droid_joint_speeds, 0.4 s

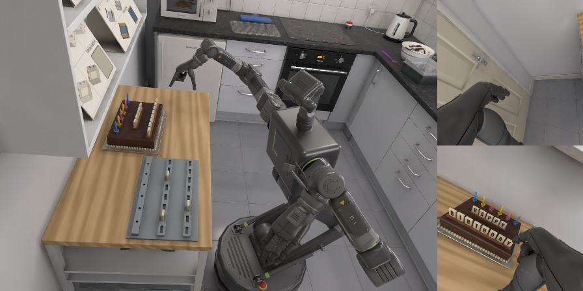R joints 114 95 -73 105 -91 83 -150, 410 -497 206, 10 19 -98, 96 -28 4, 71, tips 15 -12 123, 15 104 124, 7 43 74, -10 40 66, -22 39 59. L joints 131 87 -72 119 86 -112 51, 342 431 259, 0 -1 -100, -91 -42 0, 96, tips 15 12 123, 21 -106 124, 4 -106 125, -13 -107 122, -28 -104 102. Torso joints 207. Base. Camera 726 831 999, -30 -71 -64, -95 28 12

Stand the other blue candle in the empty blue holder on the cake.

[-0.01, -0.01, 0.00, -0.01, 0.00, -0.01, 0.00, 0.26, 0.000, 0.000, 0.000, 0.000, 0.000, 0.000, 0.000, 0.000, 0.000, 0.000, 0.000, 0.000, 0.000, 0.000, 0.000, 0.00, 0.00, 0.00, 0.00, 0.00, 0.00, 0.00, 0.00, 0.000, 0.000, 0.000, 0.000, 0.000, 0.000, 0.000, 0.000, 0.000, 0.000, 0.000, 0.000, 0.000, 0.000, 0.000, 0.000, 0.000, 0.000, 0.000]
